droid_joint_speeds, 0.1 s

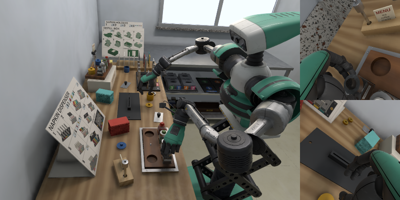R joints 86 85 -90 123 55 -53 50, 479 -318 110, 0 0 -100, 100 -1 0, 30, tips 15 24 124, 24 69 126, 6 69 125, -10 40 66, -22 39 59. L joints 88 42 -99 125 52 -110 139, 409 156 81, 0 0 -100, -55 -84 0, 31, tips 15 -23 124, 24 -69 125, 6 -70 125, -10 -40 65, -22 -39 59. Torso joints 237. Base. Camera 587 791 751, -11 -84 -53, -99 8 7

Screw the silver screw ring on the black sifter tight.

[0.00, -0.02, 0.00, -0.01, 0.00, -0.01, 0.00, 0.68, 0.000, 0.000, 0.000, 0.000, 0.000, 0.000, 0.000, 0.000, 0.000, 0.000, 0.000, 0.000, 0.000, 0.000, 0.000, 0.19, 0.64, -0.32, 0.51, -0.78, 1.04, -1.56, 0.84, -0.004, 0.031, 0.022, -0.001, -0.012, 0.005, 0.000, -0.009, 0.003, 0.000, 0.000, -0.015, 0.005, -0.005, -0.014, 0.001, 0.000, 0.000, 0.00]
